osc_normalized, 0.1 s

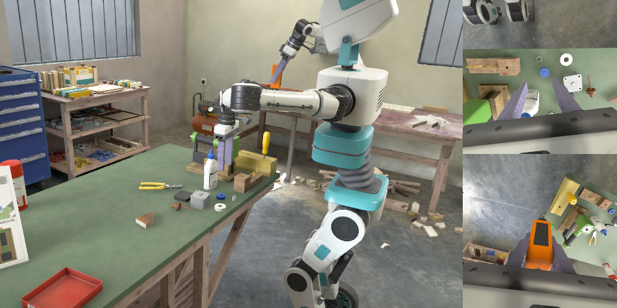R 428 -194 1166, 42 7 -91, -17 99 0, 42. L 423 252 890, 1 0 -100, -9 100 0, 58. Base. Camera -213 1430 1429, 43 -83 -35, -88 -48 5

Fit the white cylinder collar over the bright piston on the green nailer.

[0.000, 0.000, 0.000, 0.000, 0.000, 0.000, 0.50, -0.042, 0.103, -0.094, -0.001, 0.001, 0.018, 0.09, 0.000, 0.000, 0.000]
